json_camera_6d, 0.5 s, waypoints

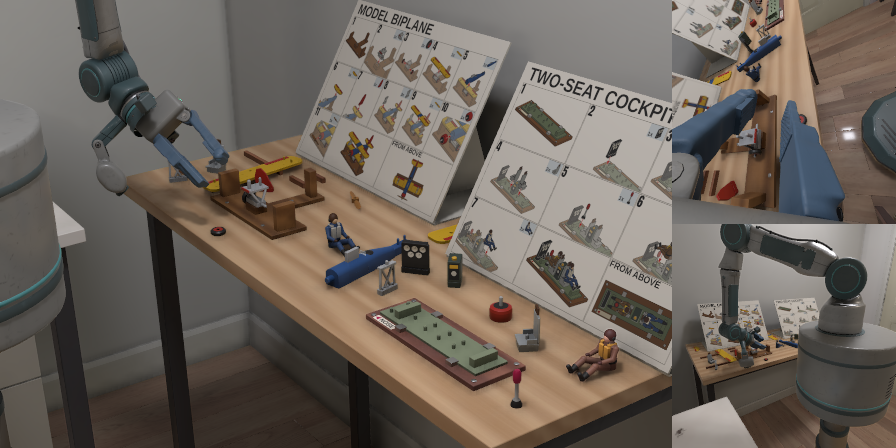R -216 -76 1813, 67 70 -27, -71 70 4, 34. Base. Camera 726, -4 -92 -39
{"arm": {"position": [-0.216, -0.076, 1.813], "rotation": [-0.218, -0.166, -0.962, -0.714, 0.699, 0.041], "gripper": 0.034}, "base": [0.000, 0.000, 0.000]}

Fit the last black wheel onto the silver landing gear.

{"arm": {"position": [-0.222, -0.073, 1.801], "rotation": [0.161, -0.595, -0.787, -0.628, 0.554, -0.547], "gripper": 0.034}, "base": [0.000, 0.000, 0.000]}
